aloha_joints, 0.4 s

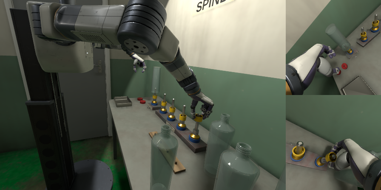R joints 86 38 -114 82 51 -42 69, 675 -221 888, 1 -1 -100, 100 0 1, 31, tips 16 21 125, 24 68 125, 6 67 125, -10 43 56, -22 42 51. L joints 85 89 -89 134 58 -62 53, 440 339 1034, 0 0 -100, -100 0 0, 44, tips 16 -17 124, 24 -76 125, 6 -77 125, -10 -40 66, -21 -39 59. Torso joints 750. Base. Camera 304 -748 1166, 15 94 -30, 99 -15 4
[1.478, 1.559, -1.558, 2.335, 1.015, -1.077, 0.917, 0.46, 0.016, -0.017, 0.124, 0.024, -0.076, 0.125, 0.006, -0.077, 0.125, -0.010, -0.040, 0.066, -0.021, -0.039, 0.059, 1.507, 0.662, -1.990, 1.425, 0.891, -0.736, 1.208, 0.32, 0.016, 0.021, 0.125, 0.024, 0.068, 0.125, 0.006, 0.067, 0.125, -0.010, 0.043, 0.056, -0.022, 0.042, 0.051, 0.750, 0.000, 0.000, 0.000]

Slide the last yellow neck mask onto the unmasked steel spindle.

[1.477, 1.559, -1.559, 2.335, 1.013, -1.075, 0.917, 0.46, 0.015, -0.017, 0.124, 0.024, -0.076, 0.125, 0.006, -0.077, 0.125, -0.010, -0.040, 0.066, -0.021, -0.039, 0.060, 1.403, 0.620, -1.982, 1.339, 0.806, -0.683, 1.251, 0.16, 0.017, 0.034, 0.122, 0.023, 0.062, 0.124, 0.006, 0.061, 0.123, -0.011, 0.042, 0.056, -0.022, 0.042, 0.050, 0.750, 0.000, 0.000, 0.000]
